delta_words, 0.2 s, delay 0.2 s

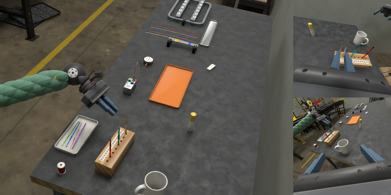R 161 857 502, -21 38 90, 98 5 20, 110. L -53 904 941, 77 46 -44, -50 2 -86, 13. Camera 1068, 5 66 75, 100 -8 0

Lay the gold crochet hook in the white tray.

R right 0 tipaway 0 L right 5 up 3 away 2 tipnear 2 ccw 2 tipright 1
